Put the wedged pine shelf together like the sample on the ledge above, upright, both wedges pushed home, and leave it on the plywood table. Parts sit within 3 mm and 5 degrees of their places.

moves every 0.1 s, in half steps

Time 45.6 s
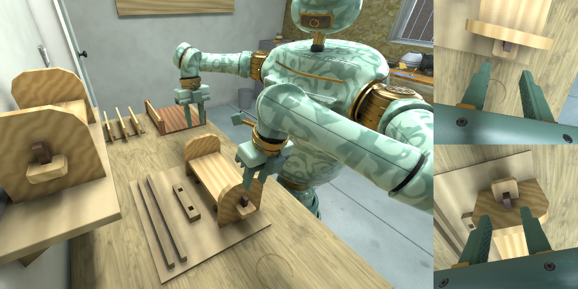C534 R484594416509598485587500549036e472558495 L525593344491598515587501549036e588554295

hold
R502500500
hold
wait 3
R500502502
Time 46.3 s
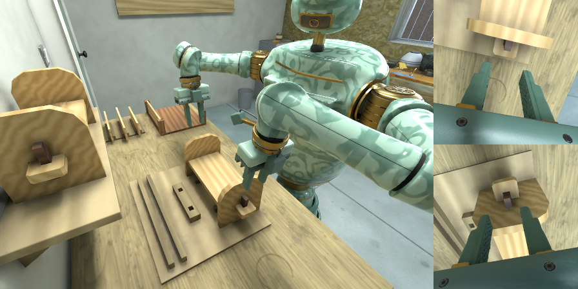C534 R484593416508598485587500549036e472558495 L525593344491598515587501549036e588554295

L500502500
hold
hold
hold
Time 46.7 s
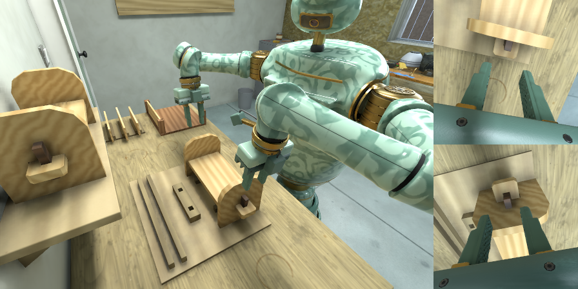C534 R484594417508598485587500549036e472558495 L525593343491598515587501549036e588554295

R503500497500490500503
R505500495500478502507
R506502490503458503500
R509502487505440505506
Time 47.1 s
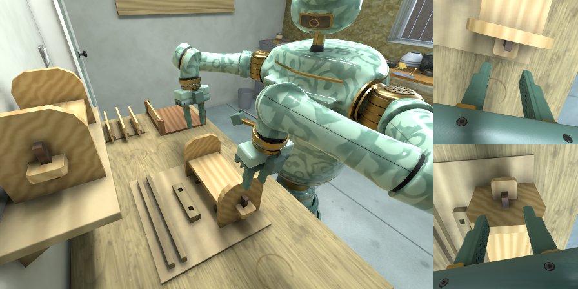C534 R484594416509599487578501562043e471557493 L525593344491598515587501549036e588554295

R513504484506426507500
R512504483506420507506
R512504483504416509500
R510502481502414510505
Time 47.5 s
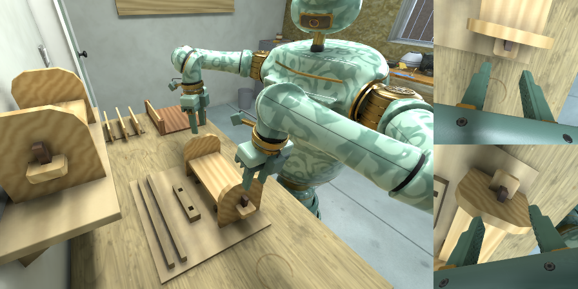C534 R487595411508600498524500597060e470552485 L525593343491598515587501549036e588554295

R510504481500414510500
R510506481500416510506
R512512481498418509500
R510522481496424509500
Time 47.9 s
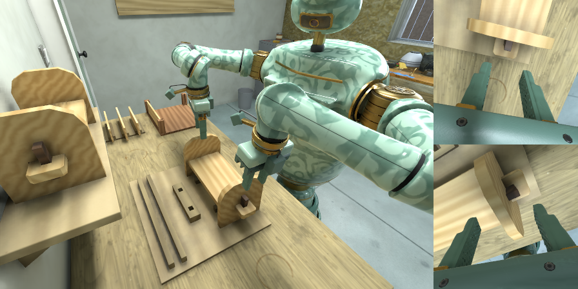C534 R489597407502600501465500594066e470547478 L525593343491598515587501549036e588554295

R505540488497452505500
R503554495499478502475
R502552500
R502538500500500500478
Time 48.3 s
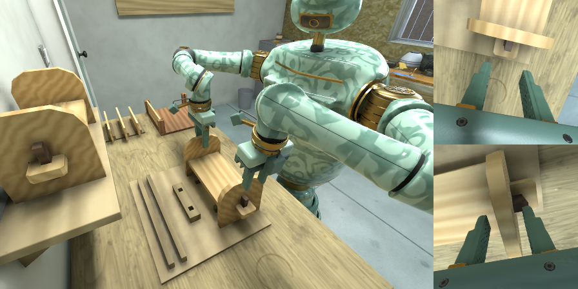C534 R489607406500600500450500587032e470551476 L525593343491598515587500549036e588554295

R500524500 L502498501
R500514502
R500506502
R500500500500500500468
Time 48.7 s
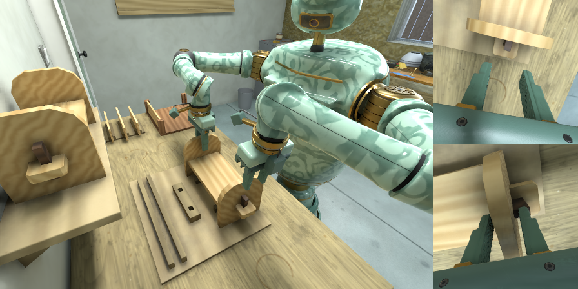C534 R489610406500600500451500587018e470554477 L525593344491598515587501549036e588554295

hold
hold
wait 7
R502484500
R502466500
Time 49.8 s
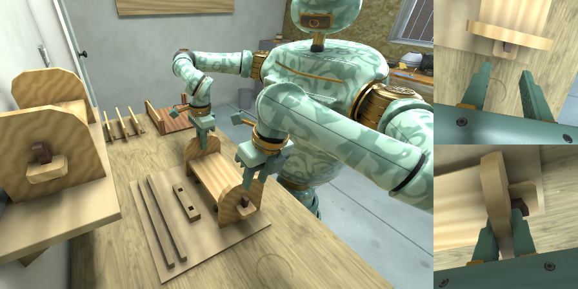C534 R489609406500600501451500587016e470553476 L525593344491598515587500549036e588554295

R500446502498502500500
R500438506496506499500
R492440527496526499500
R485456549496548499500
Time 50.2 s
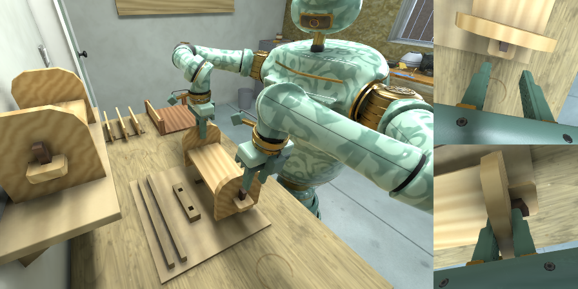C534 R489599408499600502458498591016e470547478 L525593343491598515587500549036e588554295

R481478563496562499500
R480494569495564497500
R478498569497564497500
R478498569496564499500
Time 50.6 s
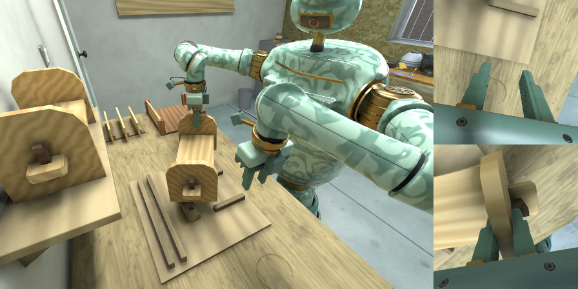C534 R483596422500600501504499600016e472548493 L525593344491598515587500549036e588554295

R478498569496564499500
R480498569496564499500
R480496569496564501500
R478498567497564503500
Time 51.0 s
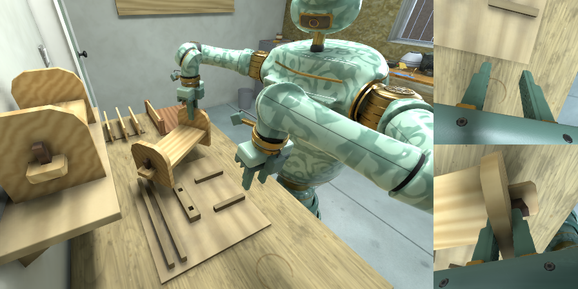C534 R478597437501600501551499586016e477551509 L525593344491598515587500549036e588554295

R478500567496564501500
R477504565496562501500
R482520554497550503500
R489540538497534505500
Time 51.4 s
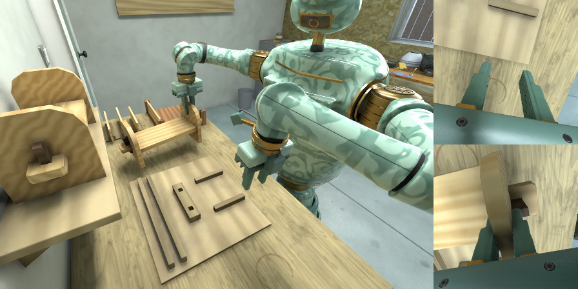C534 R474599451501600501583499555016e484555522 L525593344491598515587501549036e588554295

R494548518497516503500
R497544505499504502500
R500532498
R500522498
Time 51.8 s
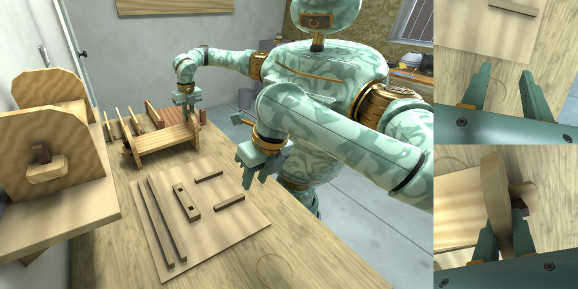C534 R473609453501600500587499549016e486558524 L525593344491598515587500549036e588554295

R502518500
R502514500
R500508500
R500502500
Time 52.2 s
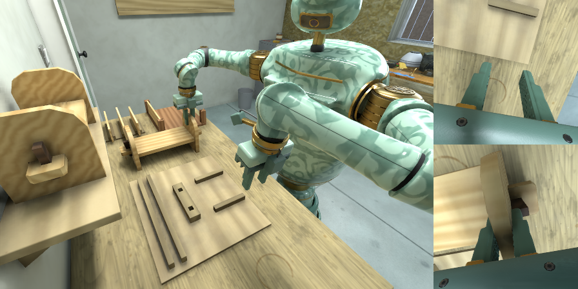C534 R473612453500600500587500549016e487559525 L525593344491598515587501549036e588554295

hold
hold
R500502500500500500534
hold
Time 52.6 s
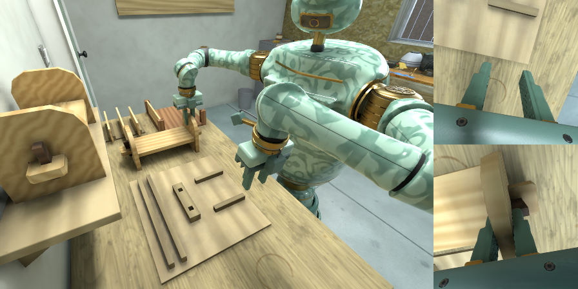C534 R473613453500600500587500549033e487559525 L525593344491598515587501549036e588554295

hold
hold
R502492501
R502478501e500486500
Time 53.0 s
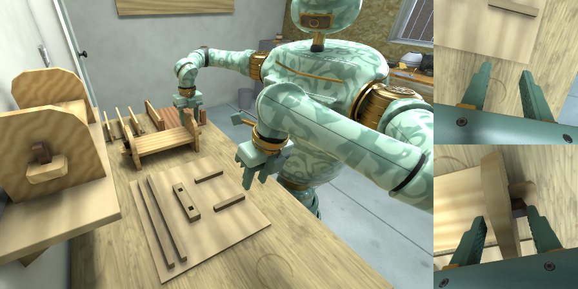C534 R473612453500600500587500549050e487559525 L525593344491598515587501549036e588554295

R500454500
R500428500
R488418509500500500514
R466420523
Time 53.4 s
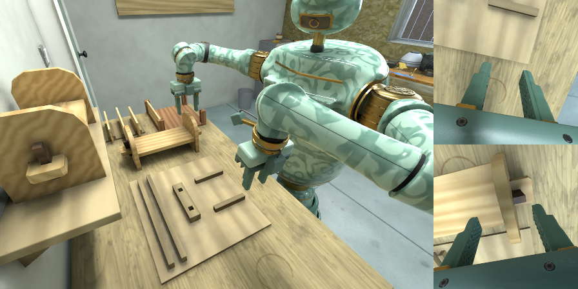C534 R471597454500600500587500549064e487554525 L525593344491598515587501549036e588554295

R457440527500500500507
R464462521
R479480514
hold
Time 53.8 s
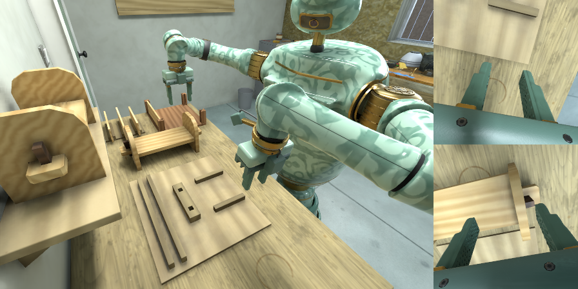C534 R464590458500600500587500549070e487552525 L525593344491598515587501549036e588554295

R499498502
hold
hold
hold
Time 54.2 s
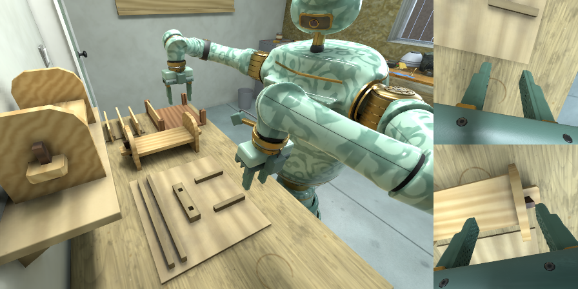C534 R464590458500600500587500549070e487552525 L525593344491598515587501549036e588554295

hold
hold
hold
hold
